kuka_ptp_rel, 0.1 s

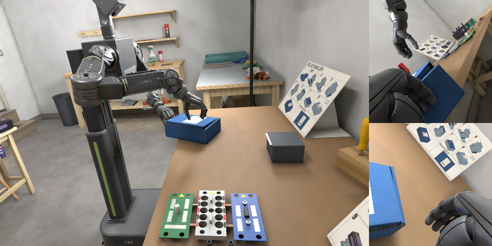R joints 43 75 -54 122 55 -55 35, 474 -288 1012, 0 0 -100, 97 26 0, 40, tips 12 13 105, 18 66 105, 3 66 105, -10 66 102, -23 68 92. L joints 15 34 -78 123 -27 -35 53, 302 -76 897, 32 -42 -85, -51 68 -53, 30, tips 13 -18 104, 18 -61 105, 3 -61 105, -11 -61 103, -23 -63 92. Torso joints 814. Base. Camera 552 -1204 1360, -13 92 -38, 99 10 -10

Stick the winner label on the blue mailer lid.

R: PTP_REL {A1 0.78, A2 -0.58, A3 -0.08, A4 -1.34, A5 2.20, A6 -1.86, A7 -1.85}
R: GRIP(40.5)
L: PTP_REL {A1 1.85, A2 -0.99, A3 -0.51, A4 -1.47, A5 0.93, A6 0.06, A7 0.57}
L: GRIP(30.1)
